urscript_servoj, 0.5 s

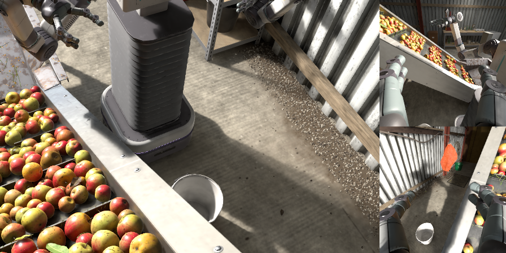R joints 25 50 46 112 -87 88 -112, 440 -444 1394, 85 49 -20, 52 -85 8, 97, tips 0 -58 146, 12 55 147, -12 55 147. L joints 49 21 -6 107 -71 87 -124, 425 79 1367, -8 -99 -13, -100 9 -3, 126, tips 0 75 145, 12 -74 147, -12 -74 147. Torso joints 302. Camera 1400 -728 2358, -46 34 -82, 47 87 10
servoj([0.4301, 0.8715, 0.7968, 1.9524, -1.5140, 1.5351, -1.9560]) # right
rq_move(59) # right
set_thumb([0.000, -0.058, 0.146]) # right
set_index([0.012, 0.055, 0.147]) # right
set_middle([-0.012, 0.055, 0.147]) # right
servoj([0.8614, 0.3689, -0.1118, 1.8634, -1.2390, 1.5223, -2.1575]) # left
rq_move(0) # left
set_thumb([0.000, 0.075, 0.145]) # left
set_index([0.012, -0.074, 0.147]) # left
set_middle([-0.012, -0.074, 0.147]) # left
set_torso([0.302])

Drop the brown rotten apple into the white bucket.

servoj([0.2433, 0.9072, 0.8179, 1.9379, -1.7658, 1.6175, -1.9568]) # right
rq_move(73) # right
set_thumb([0.000, -0.054, 0.146]) # right
set_index([0.012, 0.052, 0.147]) # right
set_middle([-0.012, 0.052, 0.147]) # right
servoj([0.8629, 0.3690, -0.1117, 1.8625, -1.2387, 1.5224, -2.1571]) # left
